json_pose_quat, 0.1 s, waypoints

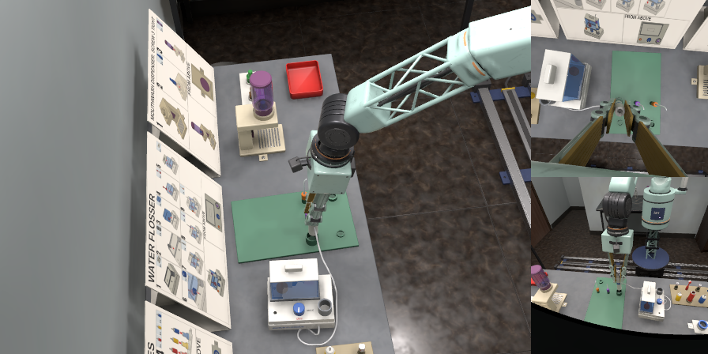R 1012 -244 141, 17 -2 -98, -7 -100 1, 22. Camera 1123 667 1546, 0 -59 -81, -99 9 -6
{"arm": {"position": [1.012, -0.244, 0.141], "rotation": [0.007, 0.996, -0.032, 0.087], "gripper": 0.022}}

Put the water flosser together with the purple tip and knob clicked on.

{"arm": {"position": [0.976, -0.209, 0.165], "rotation": [-0.004, 0.990, 0.123, 0.071], "gripper": 0.000}}
